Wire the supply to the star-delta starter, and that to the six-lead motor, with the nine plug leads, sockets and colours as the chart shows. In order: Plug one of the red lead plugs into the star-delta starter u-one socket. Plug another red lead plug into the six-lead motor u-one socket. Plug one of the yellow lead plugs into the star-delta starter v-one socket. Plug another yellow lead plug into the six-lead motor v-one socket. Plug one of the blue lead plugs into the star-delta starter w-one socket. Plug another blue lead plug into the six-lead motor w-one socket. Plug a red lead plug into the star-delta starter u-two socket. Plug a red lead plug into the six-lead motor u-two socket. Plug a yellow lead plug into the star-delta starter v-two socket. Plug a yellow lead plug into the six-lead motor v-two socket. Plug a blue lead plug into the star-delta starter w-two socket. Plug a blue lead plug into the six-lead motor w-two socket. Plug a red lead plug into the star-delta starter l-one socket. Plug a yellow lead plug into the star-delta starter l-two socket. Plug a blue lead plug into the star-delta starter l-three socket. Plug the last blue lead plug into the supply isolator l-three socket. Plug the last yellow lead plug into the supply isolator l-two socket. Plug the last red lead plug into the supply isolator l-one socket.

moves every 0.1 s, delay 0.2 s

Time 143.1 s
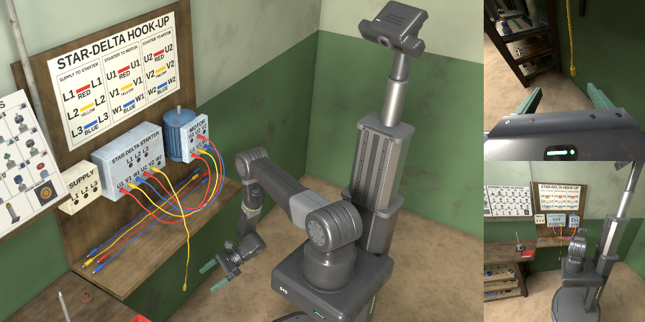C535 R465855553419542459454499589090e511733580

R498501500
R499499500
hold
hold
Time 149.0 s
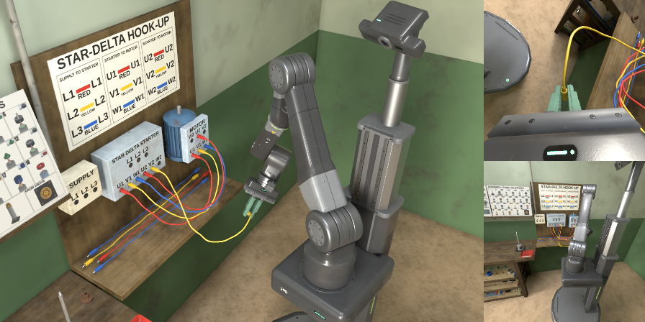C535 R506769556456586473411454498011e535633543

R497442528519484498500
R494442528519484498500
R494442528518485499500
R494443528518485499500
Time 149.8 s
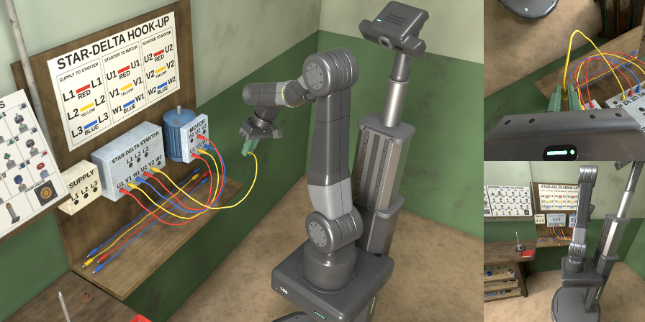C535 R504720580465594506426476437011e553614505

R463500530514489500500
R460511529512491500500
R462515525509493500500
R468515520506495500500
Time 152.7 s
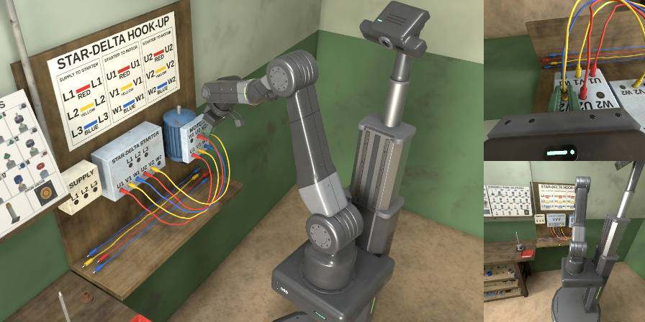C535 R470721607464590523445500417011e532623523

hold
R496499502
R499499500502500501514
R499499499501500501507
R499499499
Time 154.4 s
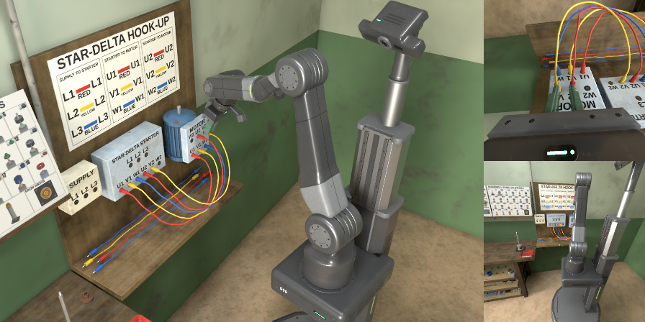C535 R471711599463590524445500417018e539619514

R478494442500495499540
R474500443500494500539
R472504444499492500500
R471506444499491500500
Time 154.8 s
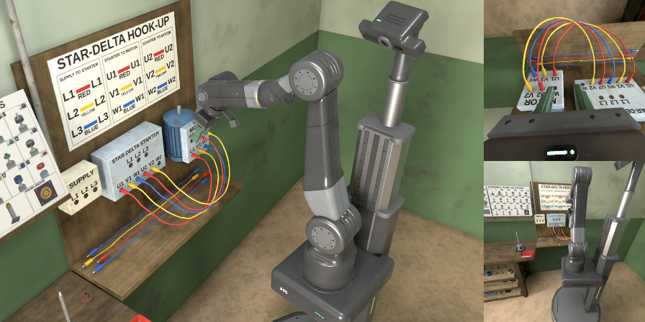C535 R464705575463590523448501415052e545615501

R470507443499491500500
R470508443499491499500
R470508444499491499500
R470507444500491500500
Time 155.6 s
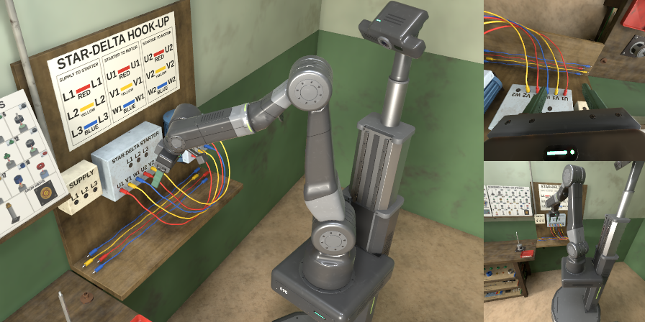C535 R438711527461591512472501404070e539615491

R471523458499488500500
R471533467500485500500
R471543478499483500500
R472551486499482500500
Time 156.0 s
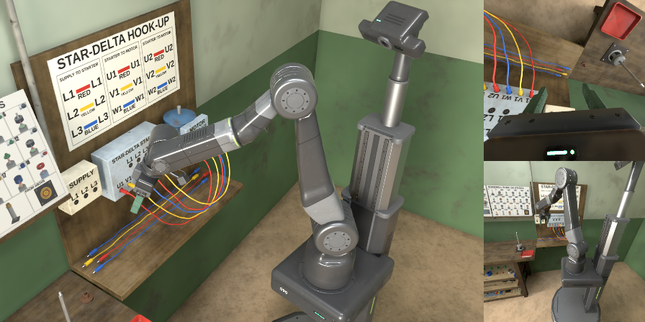C535 R426718505460591506487501401070e528618487

R472555490500481501500
R472555493500481501500
R473555499500482500500
R473554506500482500500
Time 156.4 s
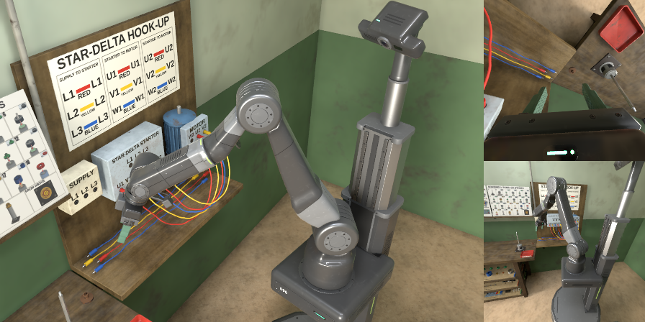C535 R413739497460592495514500401070e508628486

R472553513500483500500
R473551519500484499500
R476545520500486499500
R480538519500489499500
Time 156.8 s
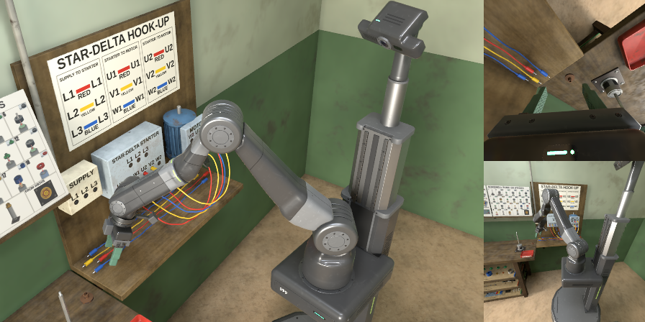C535 R400763499464592485539500408070e487644490

R487526514500492500500
R492516509500495500500
R497506505501498500500
hold
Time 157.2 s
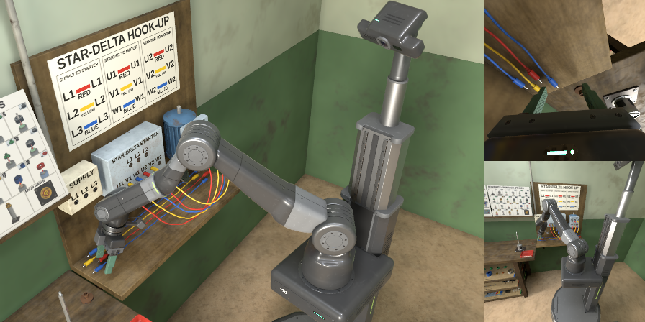C535 R391780506469593479555499417070e474661497

R501499500
R501499500
hold
hold
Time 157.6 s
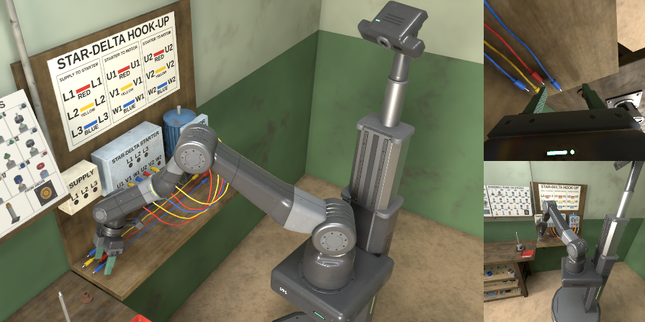C535 R390782508470593479557500418070e473663498

hold
R502498501
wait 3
R501505499499501501500
R501511498499503501500
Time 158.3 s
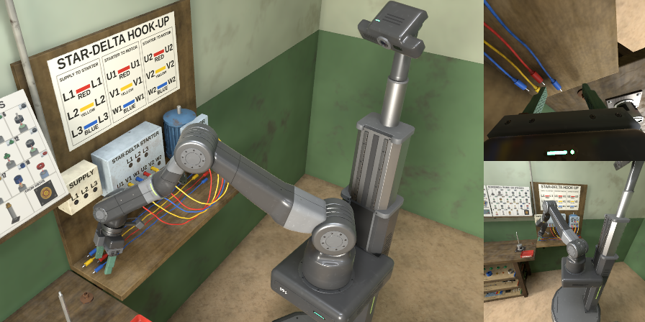C535 R390782508470593479557500418070e473663498

R501513498
R501512499
R501508500
R501503500
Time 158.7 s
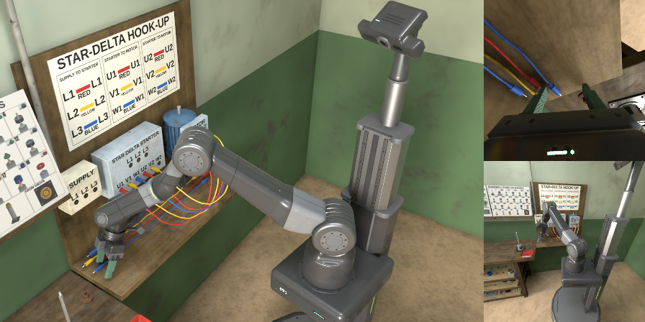C535 R390787507468593479554500416070e472665498

R501500500
R501500500500500500460
R501499500500500500460
R501499500500500500460
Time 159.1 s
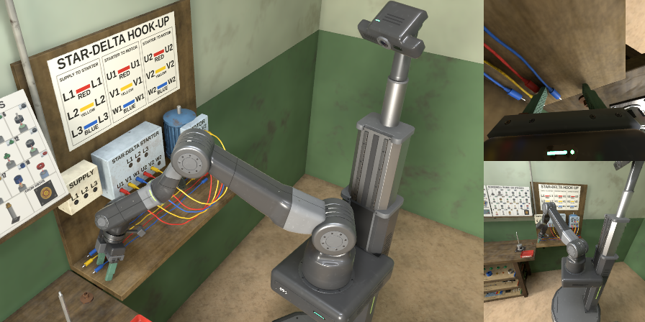C535 R390788507468593479554500416070e471667498

R501499500500500500460
R501499500500500500460
R501499500500500500470
hold
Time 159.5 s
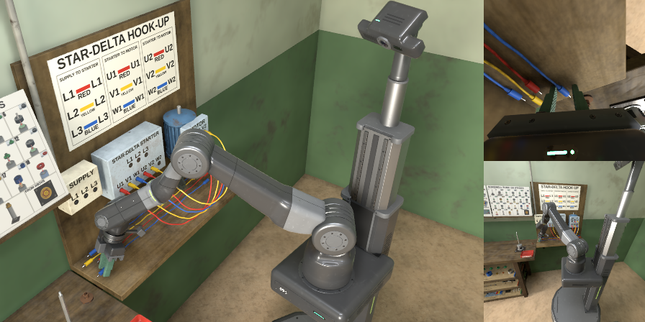C535 R390789507469593479554500416029e471667498

hold
hold
hold
R505494497500503500500
R510487494500507500500
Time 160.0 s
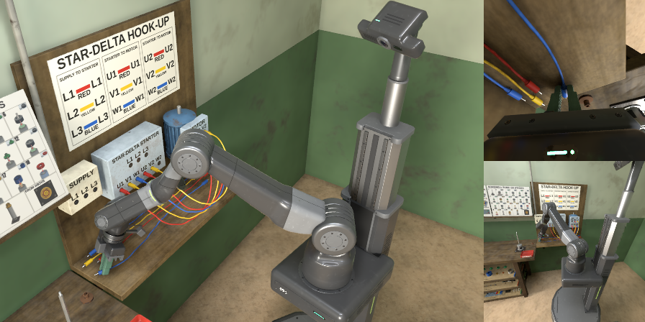C535 R390789507469593479554500416011e470667498

R517476490501512500500
R522466488501516499500
R525453488500518499500
R525444491500519500500
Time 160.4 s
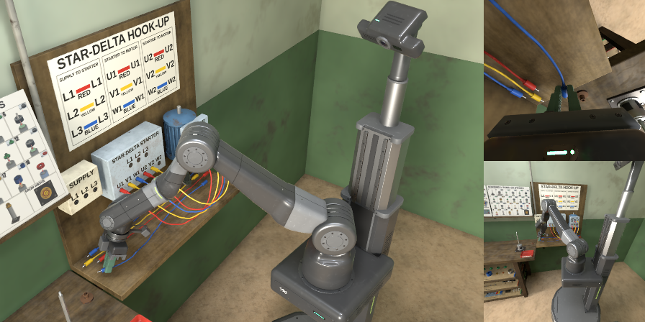C535 R395781504466593484542500409011e474660495

R522436496500517501500
R517431501500515502500
R515428505500513502500
R514427506500512502500
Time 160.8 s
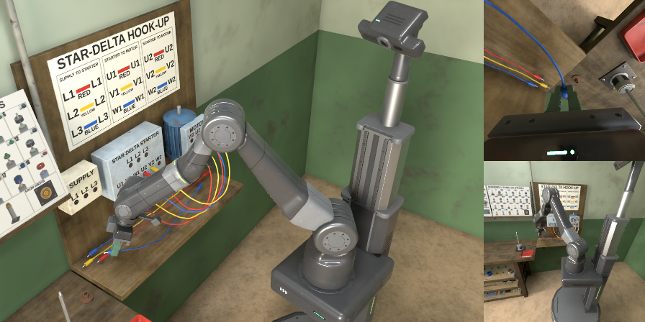C535 R405756501462592493517500401011e491641488

R514426506500512502500
R514427506500512502500
R517428503500513503500
R520430499500514503500
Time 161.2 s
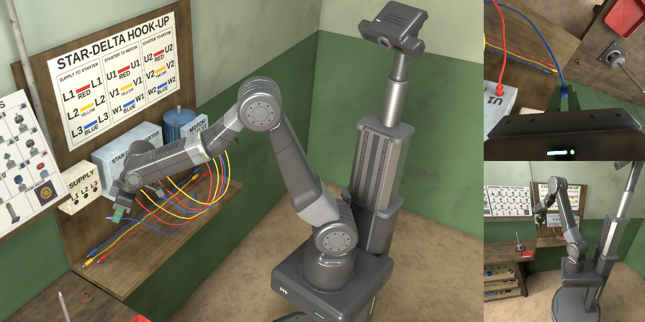C535 R411724504459591501498500400011e511626487

R524433494501514503500
R528436491501515503500
R531440494501515503500
R533443502501514502500
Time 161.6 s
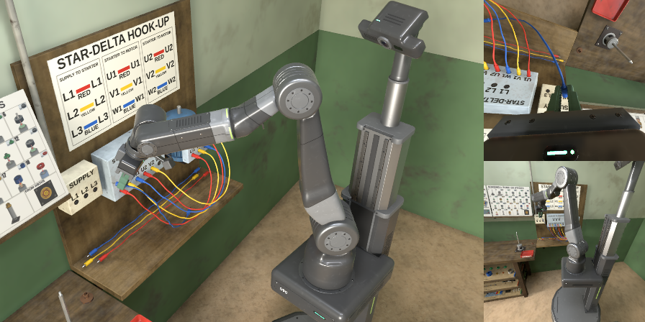C535 R420694503455589510477500403011e532617486

R532447515500512502500
R531450528500509501500
R530453539500507500500
R529456545501506500500
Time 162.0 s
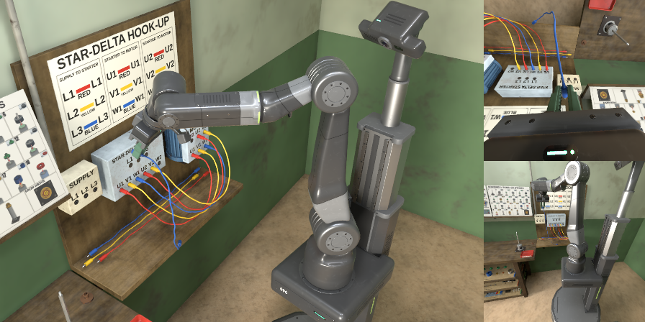C535 R434670506455587520458499409011e550613486

R528466545501505500500
R527478543500505499500
R523500537499504498500
R520522531499503497500
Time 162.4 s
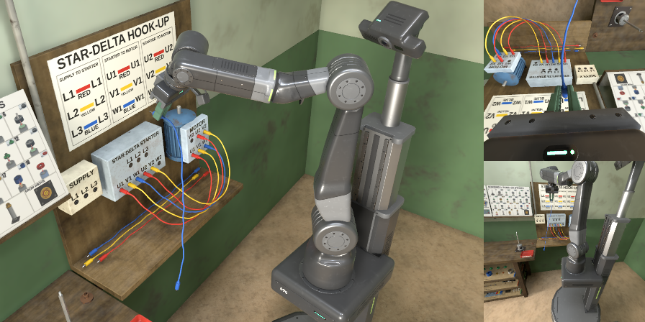C535 R447653525457587524451499413011e560612487

R517543526499502497500
R515557522498502496500
R514563520498501496500
R513563520498501496500
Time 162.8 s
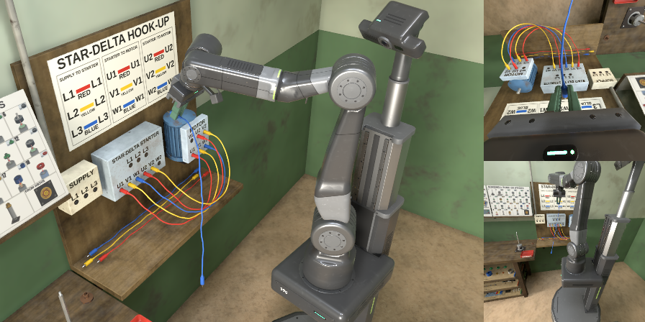C535 R455666538461589523447499415011e562612488

R509560522498501496500
R502557523498501497500
R494553525499501498500
R487548527500501498500
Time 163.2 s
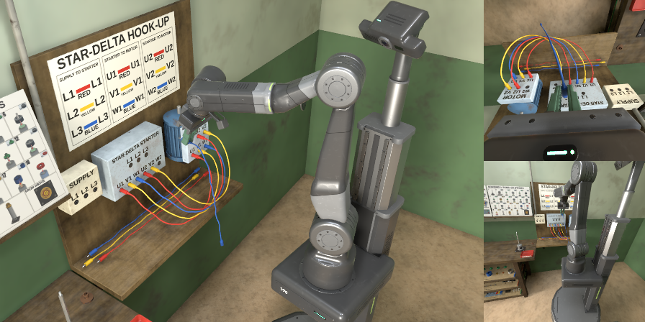C535 R459693548467592521446499416011e556612490

R482545528500500499500
R479543529
R478541528500500500500
R478537526
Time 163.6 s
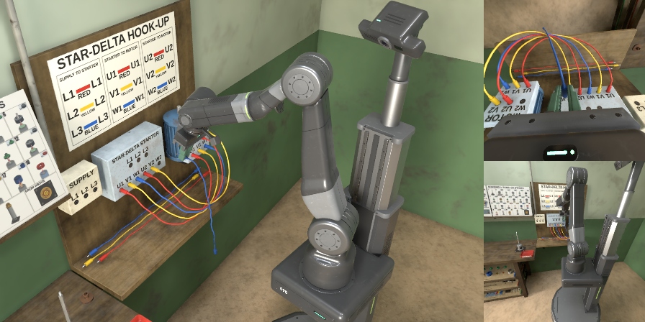C535 R453714560469593519445499416011e539616499

R479530523
R481523519
R485515514
R488509509500500500500
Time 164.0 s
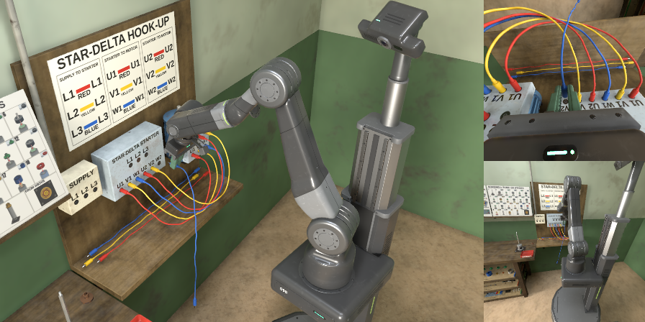C535 R443730572470593519445499416011e522623510

R491505505
R494502503
R498500501
hold
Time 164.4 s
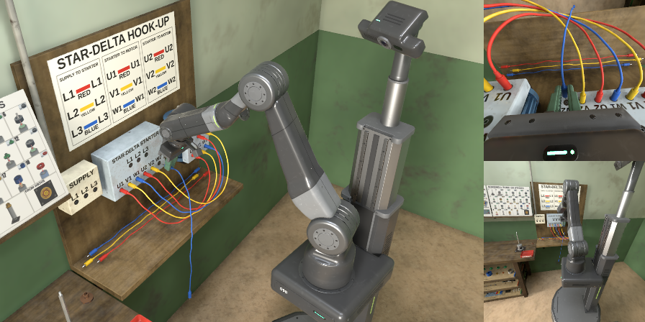C535 R438734576470593519445499416011e515628514

hold
hold
hold
R500500498
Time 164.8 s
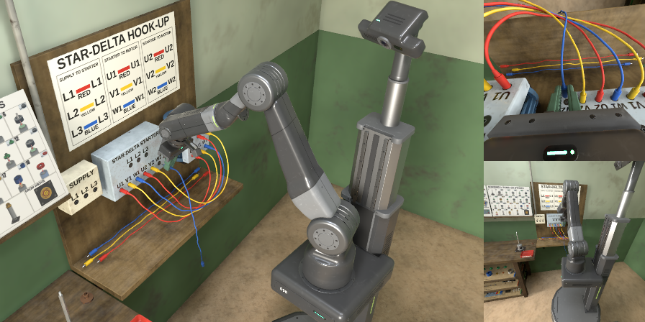C535 R438734576470593519445499416011e514628514

hold
hold
hold
R498498501
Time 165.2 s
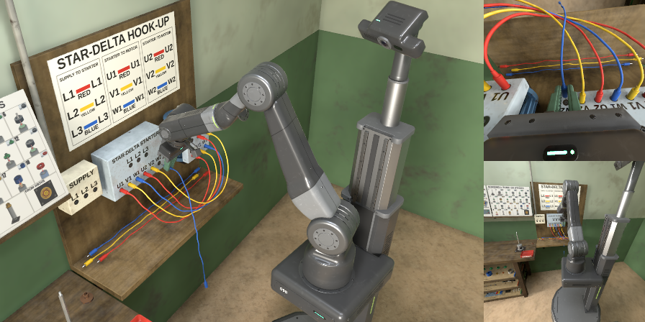C535 R438735576470593519445499416011e514628514

R495497502501501500500
R494497503
R494499503
R494499504
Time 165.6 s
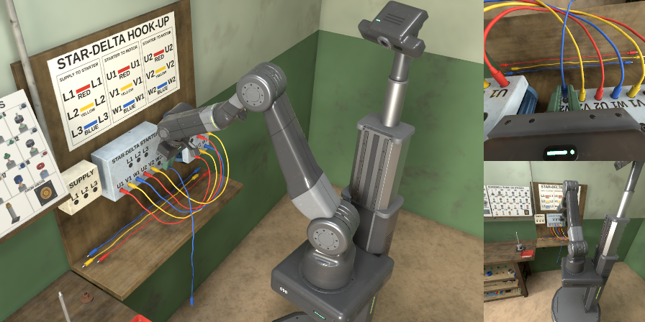C535 R436734576470593520444500417011e514629514

R493499504
R492499505
R492499505
R491499506
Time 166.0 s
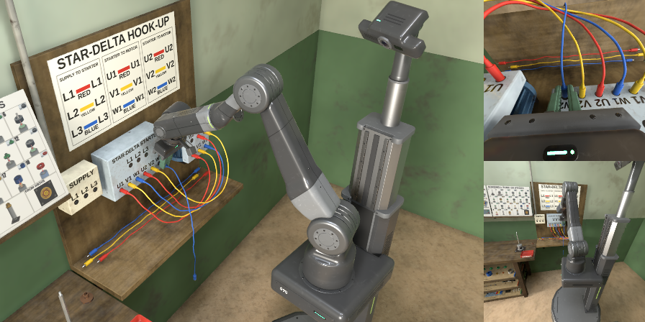C535 R434734578471594520444500417011e511630516

R492499505
R492499505
hold
hold
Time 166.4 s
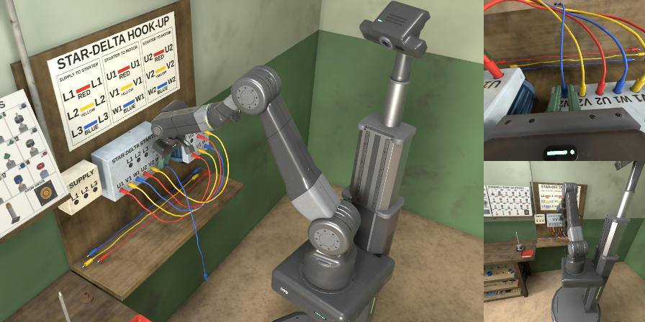C535 R433734579472594519444500417011e510632517

hold
hold
hold
hold
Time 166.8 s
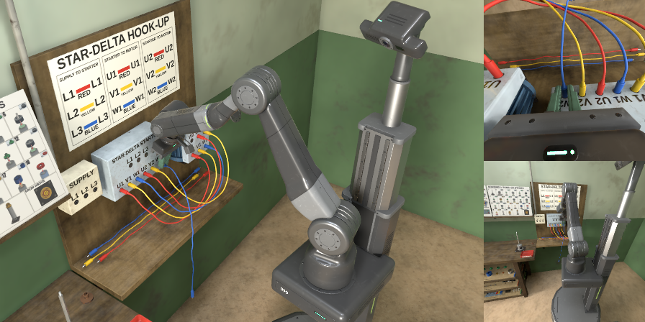C535 R433734579472594519444500417011e510632517

R496499503
R498499501502500503514
R499499500501500502507
hold
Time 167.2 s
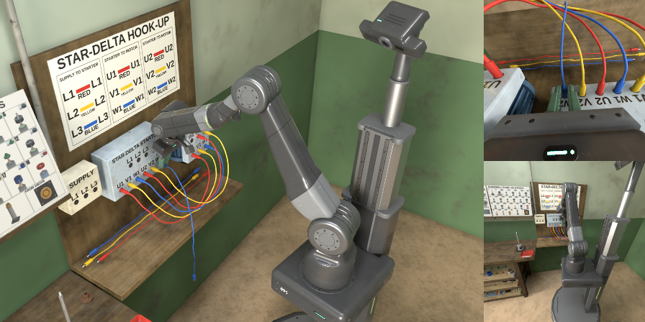C535 R433734579471594519444500417011e510631517

R499499500501500501500
R501498499
hold
hold
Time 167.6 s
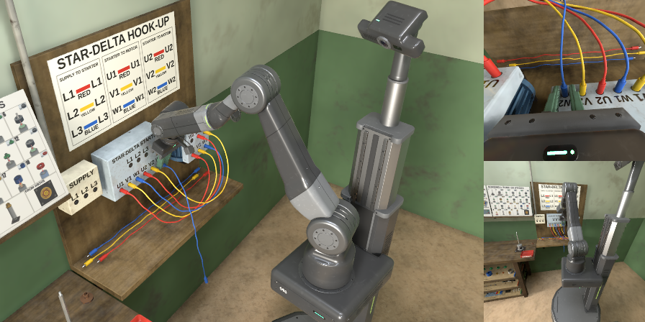C535 R432734579470593520445500417018e510631516

R502495498
R505489497
R513484493499501500500
R523482489496503501511
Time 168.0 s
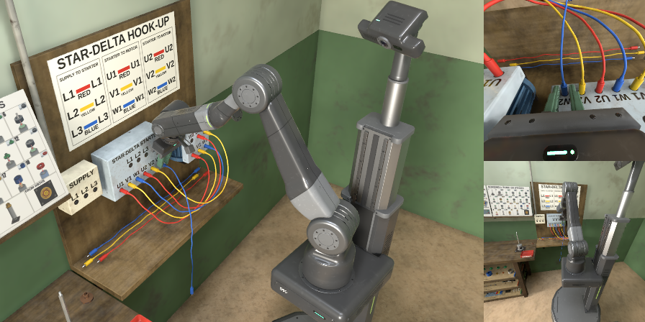C535 R433732579470593520445500417018e511630516

R536483484493507501500
R546487481490509500500
R554494479488511500500
R557501478485514501500
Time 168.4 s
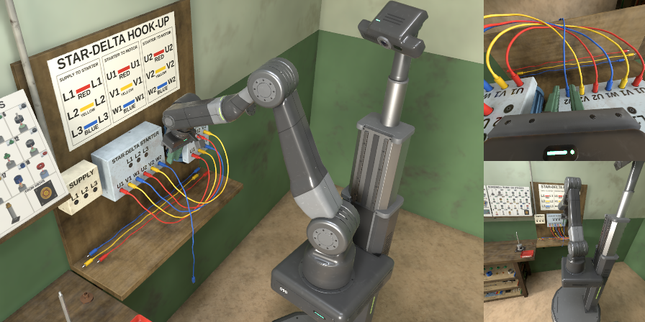C535 R445725573470594515439493421018e520624512

R555510480483516501500
R550518483482516501540
R544527486480517501540
R540533489479519501539
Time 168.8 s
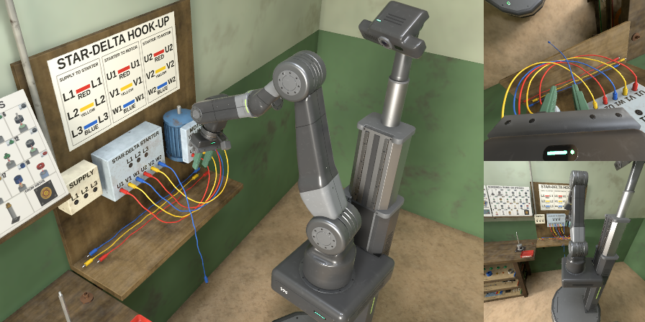C535 R468727565470595500424476439040e535618508

R538536491479519500500
R538536491479519501500
R537536490479519501500
R535538491479519501500
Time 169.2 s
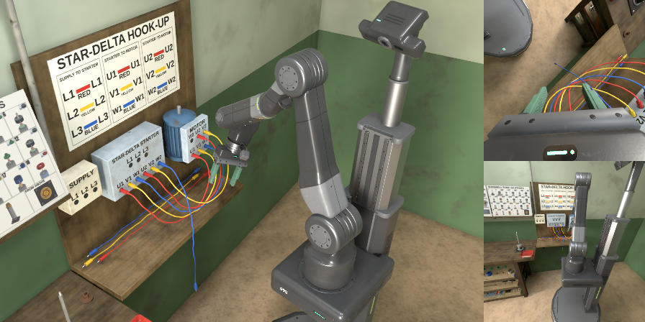C535 R486742560465592479412461473073e537619515

R528542493479519501500
R520546496479519501500
R508552499480518501500
R498558501481518501500
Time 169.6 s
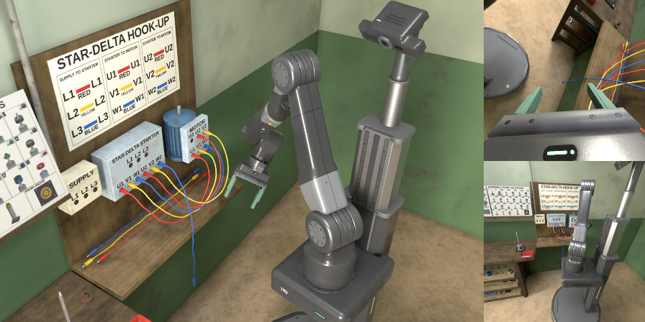C535 R499760557455581463411456513089e536627534

R492562503481518501500
R489564504482518501500
R488564504482517501500
R487564504482517501500
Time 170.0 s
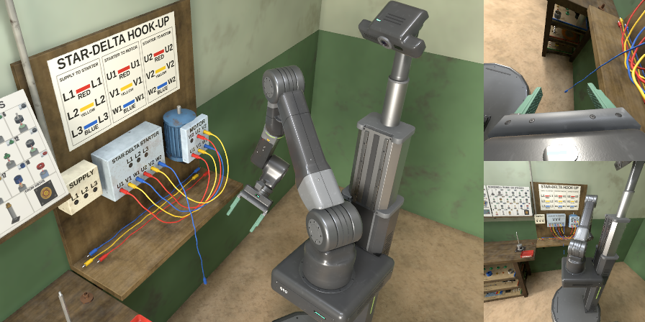C535 R498786559442567454420465549089e531650563

R484564504483517501500
R481562504484515501500
R477560503487513501500
R472558501490511501500
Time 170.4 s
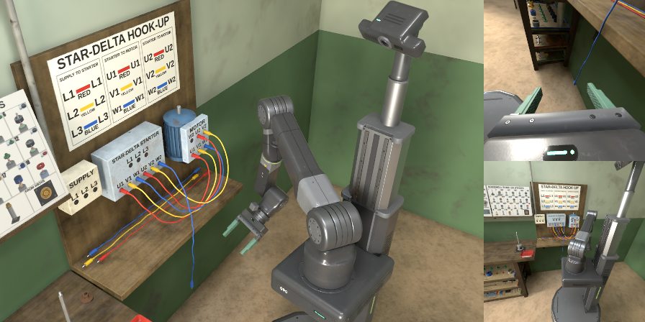C535 R491815561429554454437481575089e528684583

R468557500492509501500
R466555500493507500500
R468550500494506500500
R472542500495506500500
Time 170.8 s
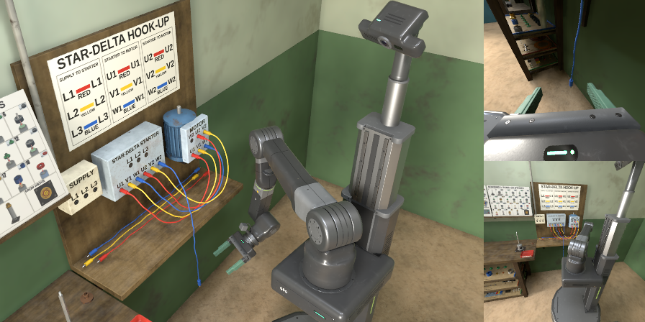C535 R479840561422545457449493586089e522716587

R480529501497504500500
R487517501499502500500
R493507501
hold
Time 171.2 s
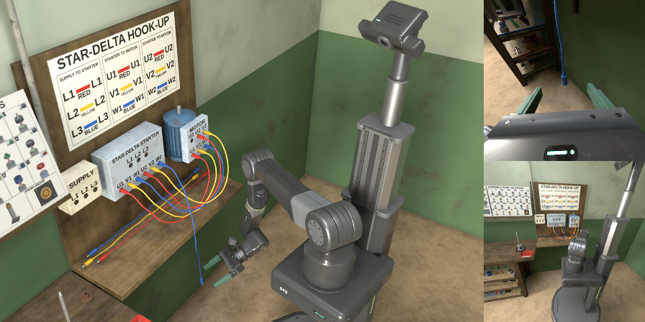C535 R469857561419542459455500589089e516737583

hold
R500499499
hold
hold
